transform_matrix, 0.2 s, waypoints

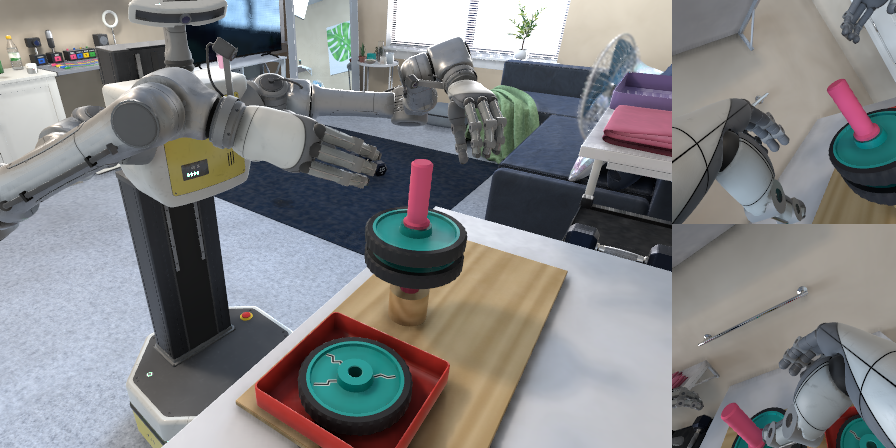R 694 -135 365, 17 87 -46, 99 -16 5, 70, tips 12 8 134, 25 94 136, 6 94 135, -11 94 131. L 728 167 292, 36 -30 -88, -68 56 -47, 70, tips 12 -8 134, 25 -94 136, 7 -94 136, -11 -94 131. Base. Camera 1084 -586 580, -59 65 -48, 74 67 0
right matrix: 0.029 0.985 0.168 0.694 0.460 -0.162 0.873 -0.135 0.887 0.051 -0.458 0.365; gripper: 0.070; thumb: 0.012 0.008 0.134; index: 0.025 0.094 0.136; middle: 0.006 0.094 0.135; ring: -0.011 0.094 0.131
left matrix: -0.632 -0.685 0.363 0.728 -0.775 0.558 -0.296 0.167 0.000 -0.469 -0.883 0.292; gripper: 0.070; thumb: 0.012 -0.008 0.134; index: 0.025 -0.094 0.136; middle: 0.007 -0.094 0.136; ring: -0.011 -0.094 0.131
base: 0.000 0.000 0.000

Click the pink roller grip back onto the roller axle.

done
